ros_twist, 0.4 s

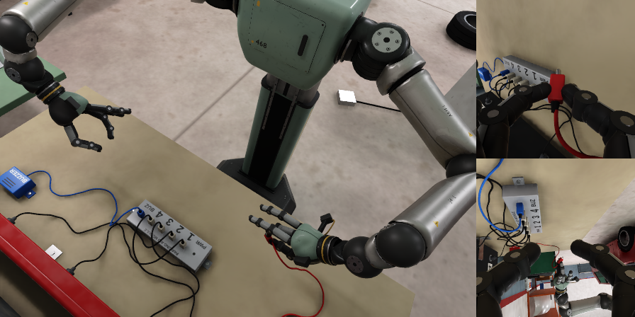R 567 -268 195, -11 69 -71, -99 -10 5, 29, tips 0 -24 145, 23 102 129, 0 22 146, -23 103 129. L 513 246 146, -1 -70 -71, 12 70 -70, 7, tips 0 14 143, 23 -78 145, 0 -11 146, -23 -83 143. Base. Camera 826 246 853, -54 -23 -81, -54 83 12

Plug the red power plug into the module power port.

right_twist: {linear: {x: 0.001, y: -0.001, z: -0.001}, angular: {x: 0.00, y: 0.00, z: 0.00}}
right_gripper: {position: 0.029}
right_thumb: {thumb_x: 0.000, thumb_y: 0.000, thumb_z: 0.000}
right_index: {index_x: 0.000, index_y: 0.000, index_z: 0.000}
right_middle: {middle_x: 0.000, middle_y: 0.000, middle_z: 0.000}
right_ring: {ring_x: 0.000, ring_y: 0.000, ring_z: 0.000}
left_twist: {linear: {x: 0.124, y: -0.161, z: 0.007}, angular: {x: 0.12, y: -1.10, z: -1.38}}
left_gripper: {position: 0.000}
left_thumb: {thumb_x: 0.000, thumb_y: 0.000, thumb_z: 0.000}
left_index: {index_x: 0.000, index_y: 0.000, index_z: 0.000}
left_middle: {middle_x: 0.000, middle_y: 0.001, middle_z: -0.004}
left_ring: {ring_x: 0.000, ring_y: 0.007, ring_z: 0.003}
cmd_vel: {linear: {x: 0.000, y: 0.000}, angular: {z: 0.000}}
